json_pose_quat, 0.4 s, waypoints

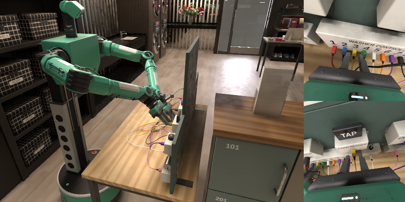R 747 -186 1028, 65 1 -76, 0 -100 -1, 28. L 748 66 901, 68 0 -73, 0 -100 -1, 28. Base. Camera 955 -1148 1649, -27 85 -45, 96 29 -1
{"right": {"position": [0.747, -0.186, 1.028], "rotation": [0.004, -0.938, 0.000, -0.346], "gripper": 0.028}, "left": {"position": [0.748, 0.066, 0.901], "rotation": [0.002, -0.931, 0.003, -0.364], "gripper": 0.028}, "base": [0.000, 0.000, 0.000]}

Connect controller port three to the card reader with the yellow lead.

{"right": {"position": [0.638, -0.204, 1.061], "rotation": [0.004, -0.938, 0.000, -0.345]}, "left": {"position": [0.648, 0.084, 0.989]}}
